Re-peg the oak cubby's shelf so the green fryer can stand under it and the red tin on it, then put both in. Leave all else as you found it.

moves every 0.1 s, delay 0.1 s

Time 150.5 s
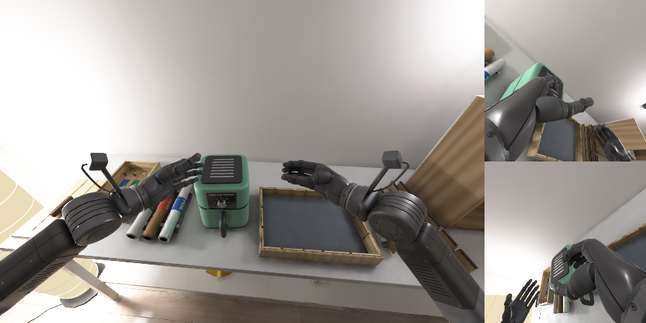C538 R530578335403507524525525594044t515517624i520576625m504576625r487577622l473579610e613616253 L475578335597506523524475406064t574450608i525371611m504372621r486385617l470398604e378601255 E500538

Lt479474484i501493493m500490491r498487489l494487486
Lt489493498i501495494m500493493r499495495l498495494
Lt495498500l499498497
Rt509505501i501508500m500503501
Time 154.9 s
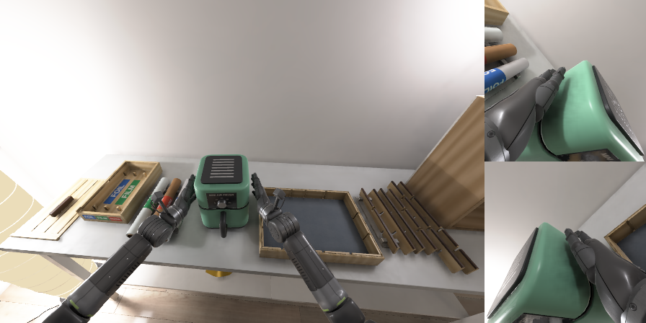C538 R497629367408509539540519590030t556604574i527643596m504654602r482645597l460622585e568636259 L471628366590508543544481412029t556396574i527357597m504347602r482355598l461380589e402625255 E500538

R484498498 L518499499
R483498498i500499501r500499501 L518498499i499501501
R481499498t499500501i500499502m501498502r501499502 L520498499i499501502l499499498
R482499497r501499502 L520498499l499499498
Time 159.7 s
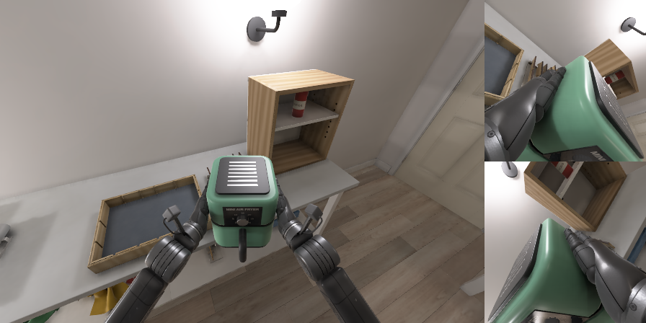C538 R510608339412508546547519587030t557603575i527643597m505653602r483645597l461623585e580637239 L492609339589508545546482413029t556396574i526357597m504347602r482356598l460378586e419637239 E500538

Rt500499502l499499501 Lt503502501 B494461469
Rt502498502m501495506 Lm502506506r503507507l501501502 B495468475
Li501505505 B496476482
B497484488
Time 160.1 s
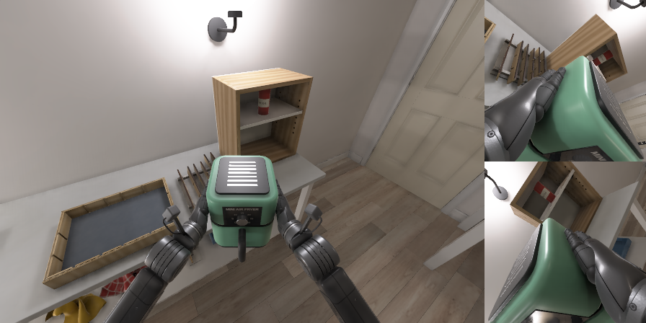C538 R510608339411508546546519587030t556604574i527644596m504654601r482645597l460623585e579637239 L492609339589508545546482413029t556396574i527357597m505347602r483355597l461377585e418636240 E500538

Rl500499502 Lr502507508 B499492494
Rt502498502 Li501505506l500501501 B505498496
Rr501494507 B516500492
Rl501497503 B530499484
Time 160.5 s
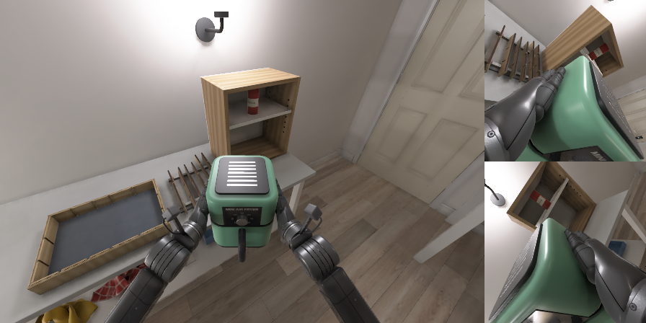C538 R510608340411508546546519587030t556604574i527644596m504654602r482645597l460623585e580637240 L492608340589508545546482413029t555396574i527357597m505347602r483355598l461377585e419636240 E500538

Rt502498502i501494506l501496504 Li501505505r502506507 B543497476
Rr502493507l501497503 B553496471
Rl500499500 Lr501507507l499502502 B560495467
Ri501494506m502495505 Li501504505r501510509 B563495465
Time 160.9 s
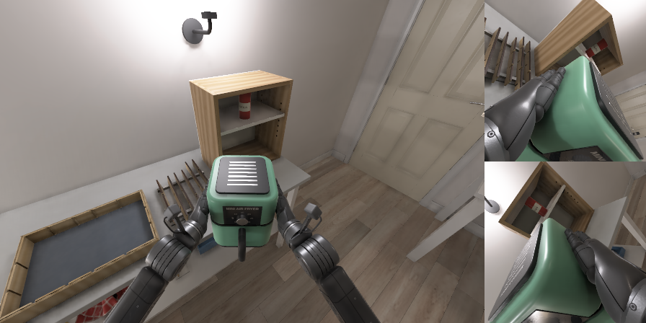C538 R510608340411508546547519587030t556604574i526643597m504654602r482645597l460622586e581637241 L493608340589508545546482413029t555396574i527357597m505347602r483355597l461377585e420637241 E500538

Lr501509509 B562495466
Ri502494507l501498502 Lr501506506 B558496468
Li501503504 B553496471
Rl501499502 B543497476
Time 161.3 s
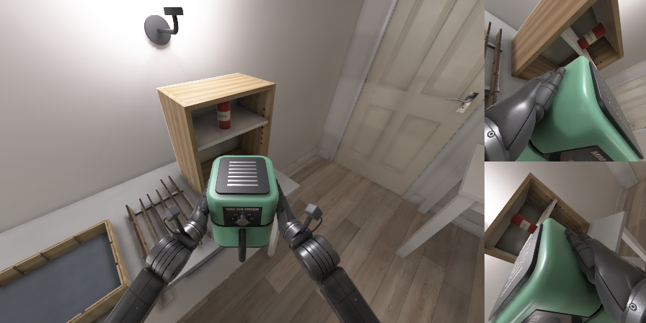C539 R510608339411508546546519587030t556604574i526643596m504654602r482645597l460622585e581637238 L493609339589508545546482413029t555396574i527356597m504347602r483355598l460377585e420636239 E500538

Li501504505 B532498482
Lr501507507 B517499490
Rm502494506r503493508l500499501
Ri502494506 Li501504504
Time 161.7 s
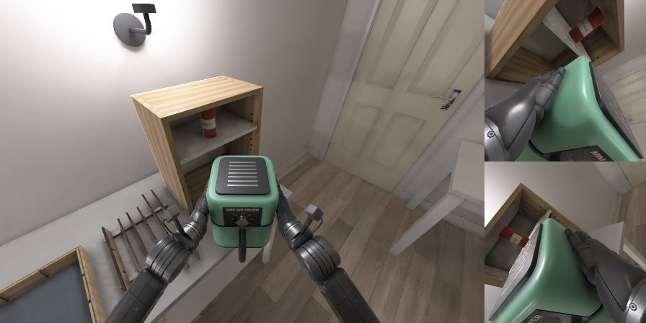C539 R510609338411508546546519587030t556604574i527644597m504654602r482645597l460623585e581637236 L493609338589508545546482413030t555396574i527356597m504347602r483355597l460377585e419636237 E500538

Li500505505
Li500504503
Rr503494507l500499502 Lt504503501
Ll501501501
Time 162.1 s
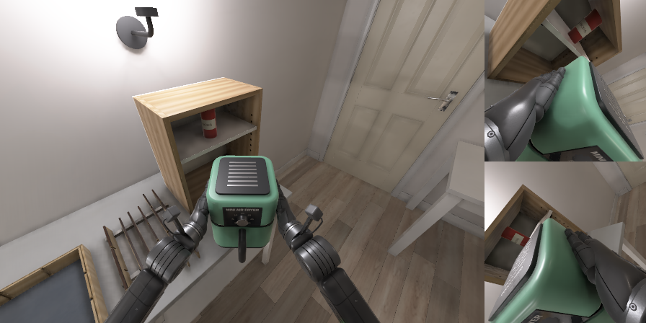C538 R510608339412508546547519587030t556604574i527643597m504653602r482645597l460623585e581637240 L493608339589508545546482413029t555396575i527357598m504347602r482355598l460377585e420637241 E500538

Rr503495506 Lt505503501i501503502
Rt502499501r502493507 Lt507503501i501503502
Rr502494507l501498502 Lt508503501i501502501
Lt506503501i501502500
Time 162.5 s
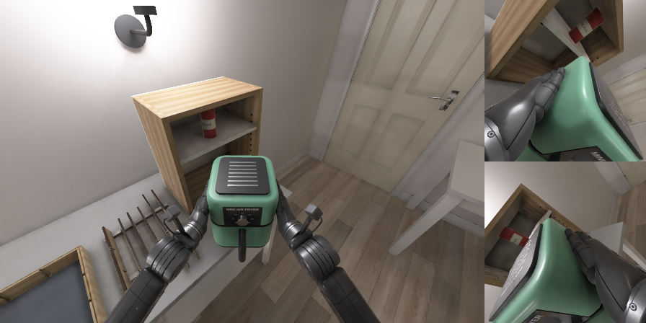C539 R510608339411508546546519586030t556604574i527644597m505653602r482645597l460623585e581637238 L493609339589508545546482413030t555396575i527357597m504347602r482355597l460377585e420637239 E500538

Rt502498502r503494506 Lt502502501i502501499r502506507
R485495500502496499500i502494507r503493507l500499501 L516495500502506501500t501501501i502500498
R485499505502499499500r503494506 L517499508502509501500t502502502i501502500
R484503513502502500500t503498502m501494507 L517504518501512500500t502502502
